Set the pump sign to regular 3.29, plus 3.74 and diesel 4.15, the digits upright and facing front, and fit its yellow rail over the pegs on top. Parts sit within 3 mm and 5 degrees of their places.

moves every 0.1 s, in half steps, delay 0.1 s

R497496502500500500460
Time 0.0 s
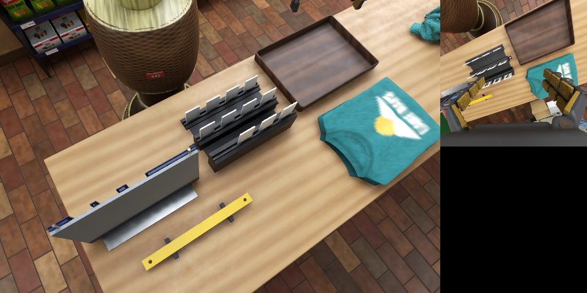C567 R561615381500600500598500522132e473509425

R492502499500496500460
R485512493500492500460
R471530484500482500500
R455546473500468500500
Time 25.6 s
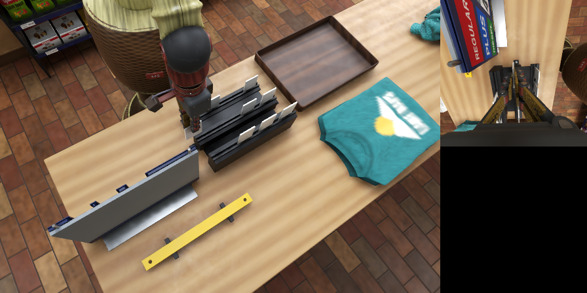C567 R486661327501600500446501584003e458518397

R431430429
R428434429
R427438427
R427442424
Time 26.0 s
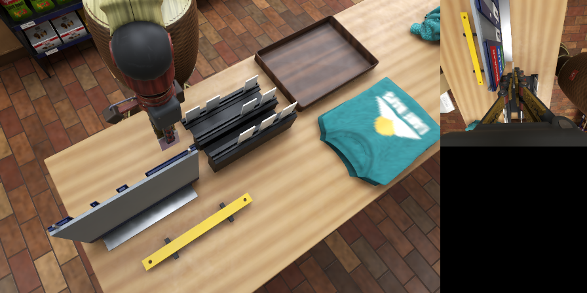C567 R472647312501600500446500584003e452516395

R427444424
R426448423
R423452422
R422460421
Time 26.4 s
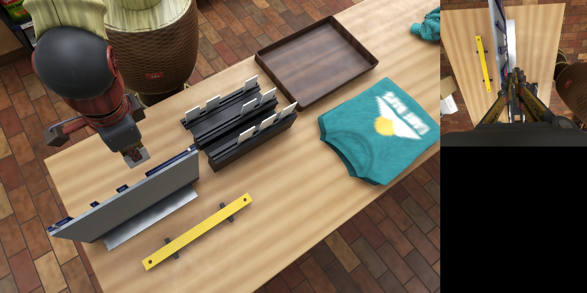C567 R458637296501600500446500584003e447518388

R421466419
R423478422
R431486429
R445496446
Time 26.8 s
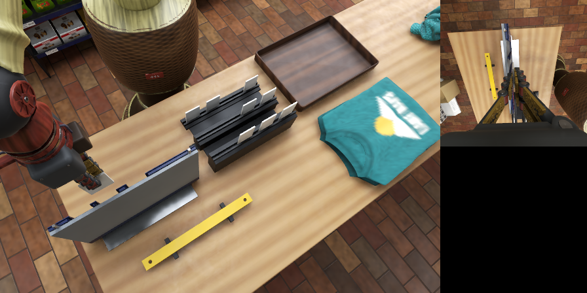C567 R442631280501600501446500584003e441524377

R462498461
R477500479
R490500490
hold
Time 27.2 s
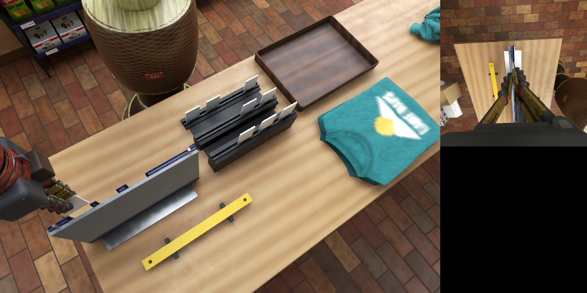C567 R435632272501600500446500584003e439527372

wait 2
R500496503
R500496503
R501496504
hold
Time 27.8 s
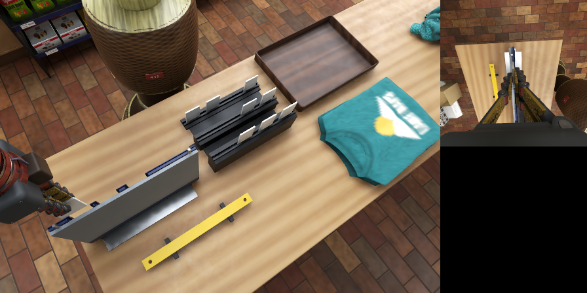C567 R434632272500600500446500584003e439528372

R502496503
hold
hold
hold
R500508503
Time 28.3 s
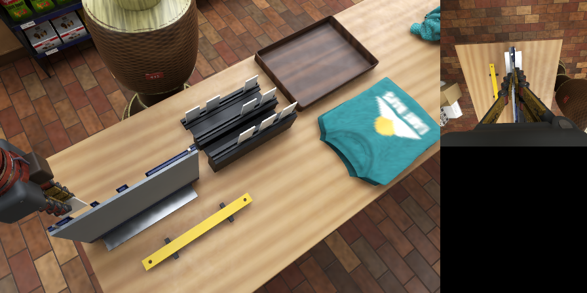C567 R435632272500600500446500584003e439527372

R500518503
R501524502
R501520502
R502520503
